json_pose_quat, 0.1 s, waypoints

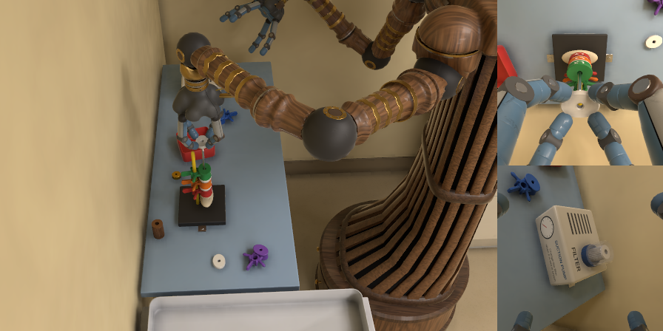R 646 -328 199, 63 59 -50, 73 -66 15, 195, tips 0 -110 179, 109 0 179, 0 109 179, -109 0 179. L 676 326 282, -1 0 -100, -81 58 0, 34, tips 0 27 178, 27 0 178, 0 -27 178, -26 1 178. Base. Camera 413 1451 1328, 9 -70 -71, -99 -12 0
{"right": {"position": [0.646, -0.328, 0.199], "rotation": [0.140, -0.775, -0.388, -0.479], "gripper": 0.195, "thumb": [0.000, -0.110, 0.179], "index": [0.109, 0.000, 0.179], "middle": [0.000, 0.109, 0.179], "ring": [-0.109, 0.000, 0.179]}, "left": {"position": [0.676, 0.326, 0.282], "rotation": [0.003, 0.457, -0.889, -0.001], "gripper": 0.034, "thumb": [0.000, 0.027, 0.178], "index": [0.027, 0.000, 0.178], "middle": [0.000, -0.027, 0.178], "ring": [-0.026, 0.001, 0.178]}, "base": [0.000, 0.000, 0.000]}

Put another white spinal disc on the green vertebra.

{"left": {"position": [0.677, 0.326, 0.272], "rotation": [0.000, 0.459, -0.888, 0.000], "gripper": 0.019, "thumb": [0.000, 0.022, 0.176], "index": [0.018, 0.000, 0.174], "middle": [0.000, -0.018, 0.174], "ring": [-0.018, 0.001, 0.173]}, "base": [0.000, 0.000, 0.001]}
